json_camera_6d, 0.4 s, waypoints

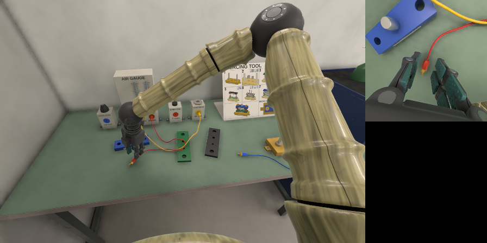R -218 136 704, -15 71 69, 83 47 -30, 33. Base. Camera 621, 0 -77 -64
{"arm": {"position": [-0.218, 0.136, 0.704], "rotation": [0.539, -0.526, 0.658, 0.829, 0.471, -0.302], "gripper": 0.033}, "base": [0.000, 0.000, 0.000]}

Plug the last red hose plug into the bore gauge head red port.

{"arm": {"position": [-0.222, 0.169, 0.739], "rotation": [0.558, -0.488, 0.671, 0.829, 0.359, -0.428], "gripper": 0.033}, "base": [0.000, 0.000, 0.000]}
